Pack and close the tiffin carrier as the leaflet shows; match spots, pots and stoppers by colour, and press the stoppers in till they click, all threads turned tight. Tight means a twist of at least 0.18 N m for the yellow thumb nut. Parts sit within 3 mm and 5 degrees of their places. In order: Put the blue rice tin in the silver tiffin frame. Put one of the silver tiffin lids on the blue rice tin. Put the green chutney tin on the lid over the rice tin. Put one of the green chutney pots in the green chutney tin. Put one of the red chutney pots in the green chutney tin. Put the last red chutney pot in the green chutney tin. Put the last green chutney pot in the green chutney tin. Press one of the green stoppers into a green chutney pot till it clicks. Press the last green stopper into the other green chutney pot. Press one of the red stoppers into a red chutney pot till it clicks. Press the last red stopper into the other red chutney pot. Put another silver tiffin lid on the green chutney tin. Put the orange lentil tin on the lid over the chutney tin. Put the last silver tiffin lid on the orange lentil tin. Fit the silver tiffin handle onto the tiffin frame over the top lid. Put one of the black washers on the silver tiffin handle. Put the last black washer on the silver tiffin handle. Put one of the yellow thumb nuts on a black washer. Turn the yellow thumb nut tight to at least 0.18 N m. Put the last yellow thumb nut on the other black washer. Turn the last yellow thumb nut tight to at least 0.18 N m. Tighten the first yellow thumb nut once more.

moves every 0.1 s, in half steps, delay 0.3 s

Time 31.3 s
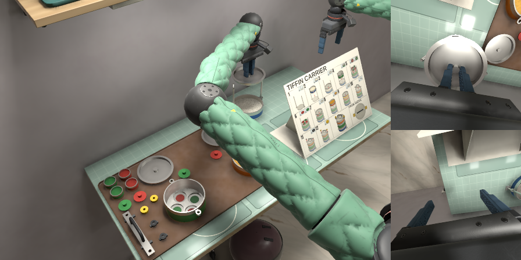C542 R633679571500600500422500438110e746644517 L543690539500600500418500443017e499633419

L500564497
L500538497
L501520496
L500506497
hold
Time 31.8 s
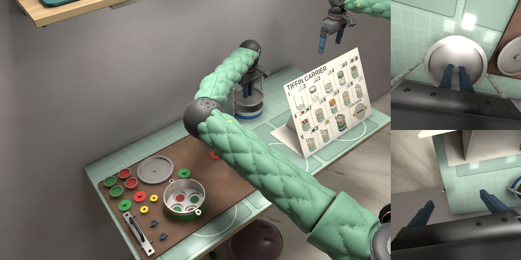C542 R634679571500600500422500438110e746645517 L543715539500600500418500443017e497645421

L500496497
hold
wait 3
L499494494
hold
L500496497
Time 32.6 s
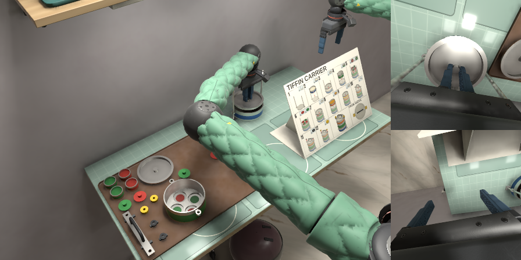C542 R633679571500600500422500438110e746645517 L543718539500600500418500443017e497647421

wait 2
L501510498
L503522500
L503522500
L501514498
L500508497
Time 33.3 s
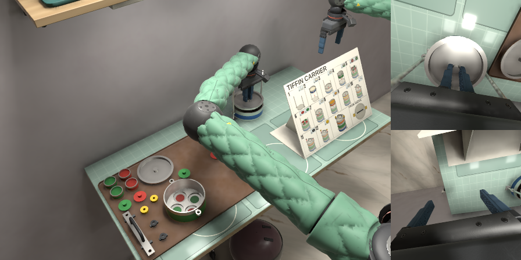C542 R633679571500600500422500438110e746645517 L543719539500600500418500443017e497647421

L500502497
L500500497
hold
hold
L501498498500500500511
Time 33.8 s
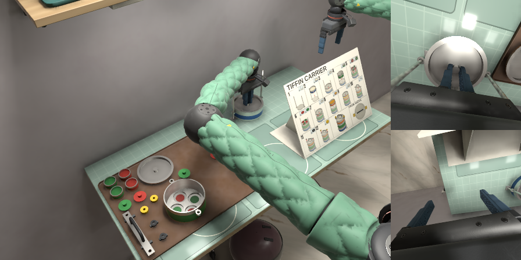C542 R633679571500600500422500438110e746645517 L543724539500600500418500443017e497650422

hold
hold
hold
L500490497
L501466496
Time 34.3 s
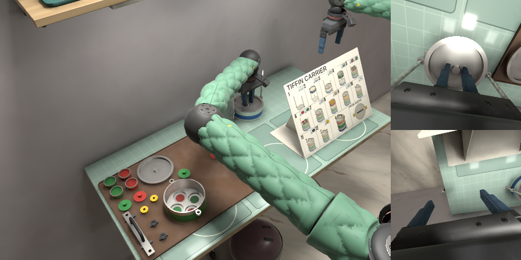C542 R633679571500600500422500438110e746645517 L543725540500600500418500443028e498650422

L499438494
L497414488
L490402476
L480402459
L472414440e472458460
L461440420
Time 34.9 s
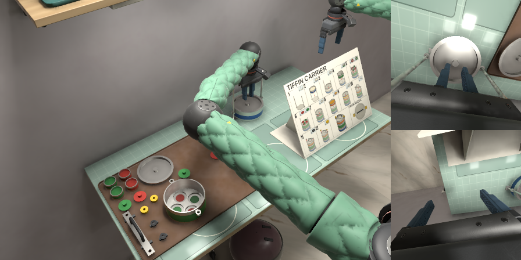C542 R633679571500600500422500438110e746645517 L543713539500600500418500443028e497644420

L455464406500500500488
L454488400
L453500397
L453510397e447508423
L453512397e451508420
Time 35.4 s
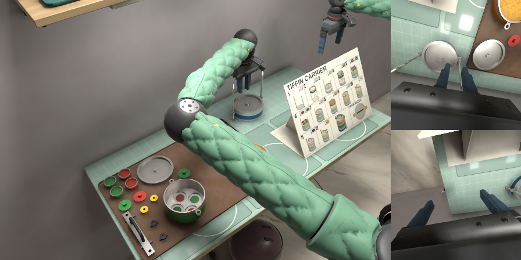C542 R633679571500600500422500438110e746645517 L535694521500600501418500443028e485633404

L453512397e454514420
L453512397e456518417
L452512399e460516415
L452512399498498499500e464516413
L455510398e467520409
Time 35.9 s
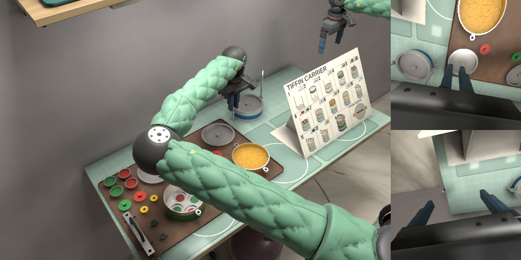C542 R634679571500600500422500438110e746645517 L522696494500600501418500443016e469633378

L455510398e473520411
L454512400e477518409
L452512399e481520407
L453512397e484520402
L453512397
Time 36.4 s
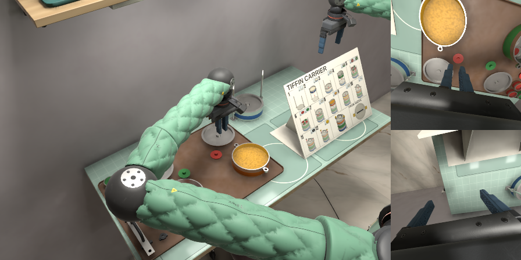C542 R633679571500600500422500438110e746645517 L510700467500600500418500442016e459636350

L454510400
L454514400
L460526412
L469536431e502524435
L482536460
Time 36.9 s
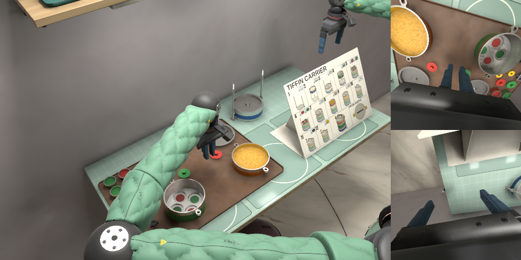C542 R633679571500600500422500438110e746645517 L497704440500600500418500442016e455642320

L493530483
L499518494
hold
hold
hold
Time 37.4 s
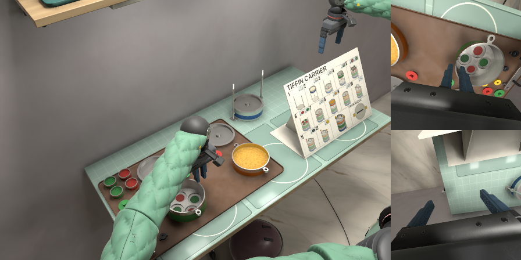C542 R633679571500600500422500438110e746645517 L490712425500600500418500442016e455648303

L500514497
L500532497
L500536497
L500530497
L501520498502500501500
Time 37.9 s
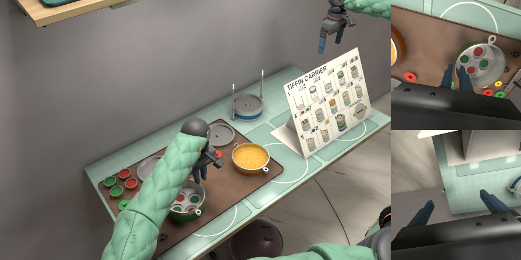C542 R633679571500600500422500438110e746645517 L490714424500600500418500442016e455649303

L501510498
L500504497
L500502497500500500484
hold
L500500497
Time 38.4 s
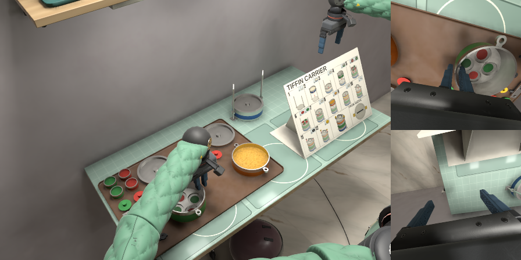C542 R633679571500600500422500438110e746645517 L490722425500600500418500442016e455652304

L500500497
hold
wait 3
L504474508500496500500e499482522
L508448523500490500500
L518436550500482500500
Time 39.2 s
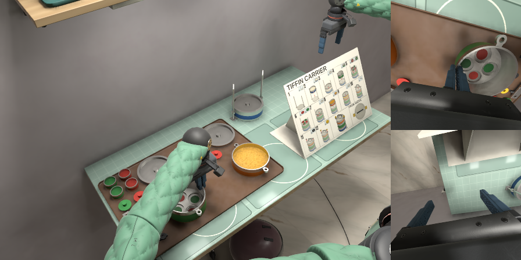C542 R633679571500600500422500438110e746645517 L490723425500600500418500442005e455652304

L529438575500474500500
L532446589497468500500
L532454592497468500500e506464618
L534454596500468500500
L534454593500468500500
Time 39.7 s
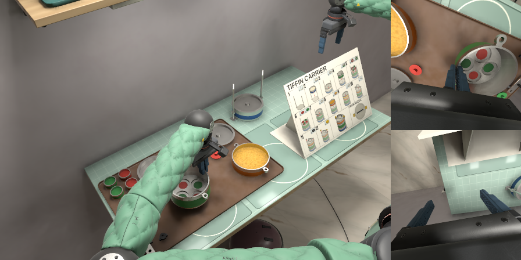C542 R633679571500600500422500438110e746645517 L494711436500600500427500432005e455645316

L532456589499468502500
L532456589499468502500e525472609
L532456592500468500500e530470608
L534454593500468500500e534476606
L534454593499468502500e540476608
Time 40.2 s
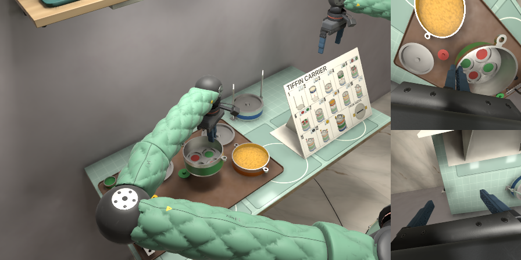C542 R633679571500600500422500438110e746645517 L503699462501600498452499412005e458636344

L532456592499468502500e546474604
L532454592499466502500
L532454592497466500500
L532454592499468502500
L532456592500468500500
